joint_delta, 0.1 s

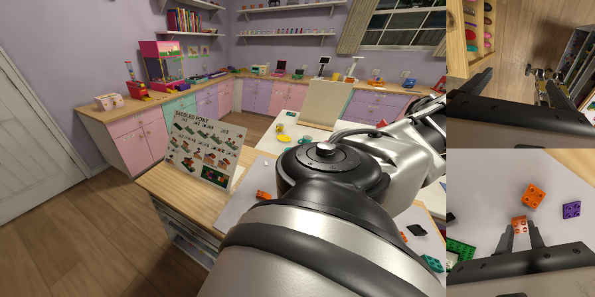R joints 75 127 -136 72 -52 42 -28, -85 -667 40, 0 0 -100, -75 -67 0, 29. L joints -5 115 18 107 117 -94 23, 351 395 377, 0 0 -100, 0 -100 0, 110. Torso joints 432. Base. Head -58 36. Camera 86 -74 561, 43 -69 -59, -85 -53 0

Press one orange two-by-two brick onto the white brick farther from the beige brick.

R502499498499500499500500 L500500500500500500501500 B500500500 E501500
